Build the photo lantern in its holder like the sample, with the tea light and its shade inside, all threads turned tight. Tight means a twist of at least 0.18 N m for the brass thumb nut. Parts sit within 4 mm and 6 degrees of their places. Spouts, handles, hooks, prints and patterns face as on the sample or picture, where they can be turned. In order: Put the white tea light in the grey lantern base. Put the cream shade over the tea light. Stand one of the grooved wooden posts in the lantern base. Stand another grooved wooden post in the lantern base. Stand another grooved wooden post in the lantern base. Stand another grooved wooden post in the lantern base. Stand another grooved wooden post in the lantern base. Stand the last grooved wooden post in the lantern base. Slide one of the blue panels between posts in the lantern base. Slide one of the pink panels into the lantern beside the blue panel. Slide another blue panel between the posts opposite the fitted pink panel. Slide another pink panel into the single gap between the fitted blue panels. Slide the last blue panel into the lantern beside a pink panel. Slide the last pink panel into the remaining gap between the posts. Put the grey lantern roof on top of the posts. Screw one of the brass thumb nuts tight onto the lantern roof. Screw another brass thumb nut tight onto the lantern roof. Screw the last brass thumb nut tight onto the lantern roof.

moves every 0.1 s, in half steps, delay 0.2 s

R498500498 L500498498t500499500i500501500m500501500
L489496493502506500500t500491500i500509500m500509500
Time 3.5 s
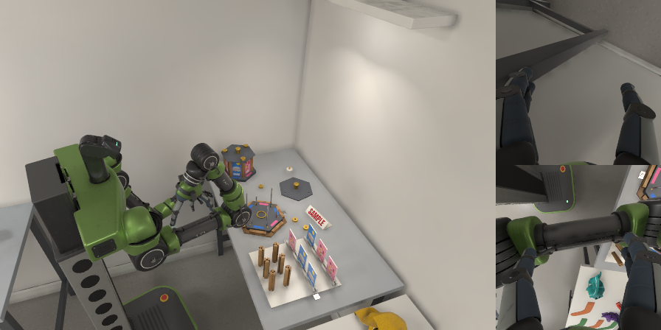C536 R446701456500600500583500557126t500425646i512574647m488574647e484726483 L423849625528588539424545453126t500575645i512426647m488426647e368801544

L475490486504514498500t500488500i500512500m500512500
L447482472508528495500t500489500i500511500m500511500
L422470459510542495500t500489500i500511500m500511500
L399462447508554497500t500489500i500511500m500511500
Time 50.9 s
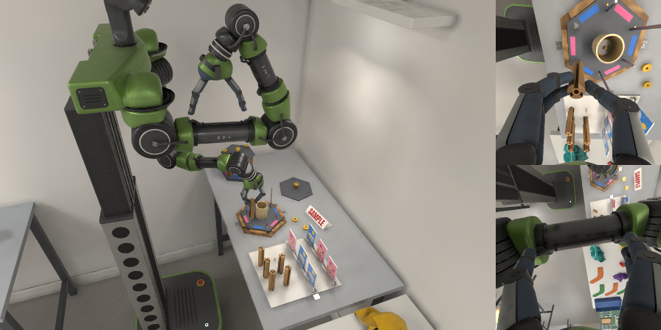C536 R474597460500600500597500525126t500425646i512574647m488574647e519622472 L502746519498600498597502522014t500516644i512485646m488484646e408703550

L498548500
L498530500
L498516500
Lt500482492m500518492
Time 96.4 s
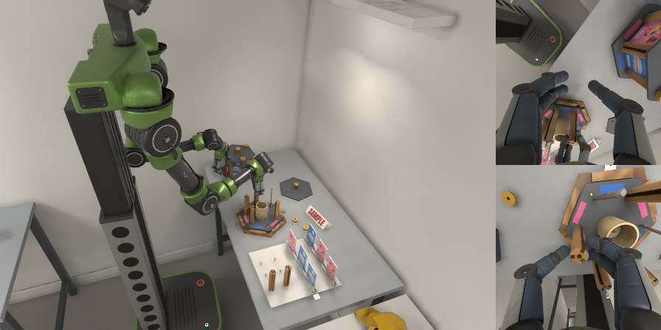C536 R507756550501600500533499406026t500478645i512521646m488521646e453696471 L464747580500600500558500581029t500524645i512477647m488477647e370697544

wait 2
R500494498i500501500
R500488498
R500472496
R499454492
R500442476500502500500t500498500i500502500m500503500
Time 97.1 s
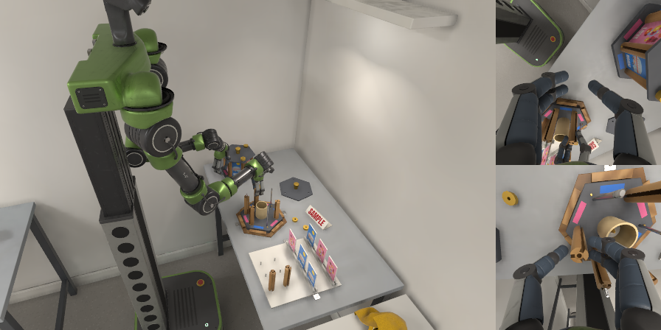C536 R508755550501600500533499406029t500476645i512523646m488523646e453696471 L464747580500600500558500581029t500524645i512477647m488477647e370697544

R504438449500506500500
R509446415500510500500
R514460382500516500500
R516474360500518500500
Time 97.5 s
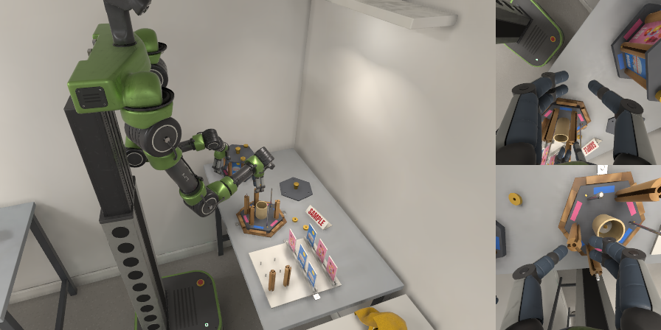C536 R508746546501600500531500405033t500474646i512524646m488525646e451698467 L464747581500600500558500581029t500524645i512477647m488477647e370697544

R517484350500520500500
R517494348498520500500
R515502350498520502500
R517508350498520502500
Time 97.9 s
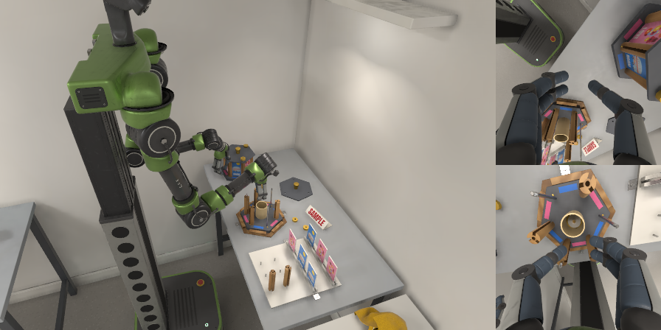C536 R511741522501600501521500402034t500474646i512525646m488525646e443701455 L464747580500600500558500581029t500524645i512477647m488477647e370697544

R517512350498520500500
R517512348498520500500
R517512348498518500500
R517512348500518500500
